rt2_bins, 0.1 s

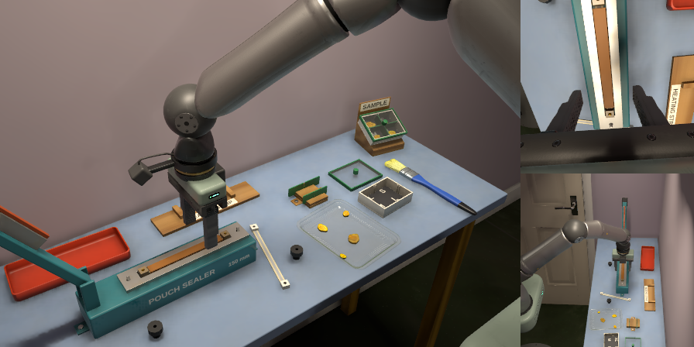R 546 311 101, 0 0 -100, 100 -2 0, 63. Camera -42 614 685, 66 -48 -58, -58 -81 1

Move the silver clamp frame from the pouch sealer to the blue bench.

0 128 130 123 128 128 128 118
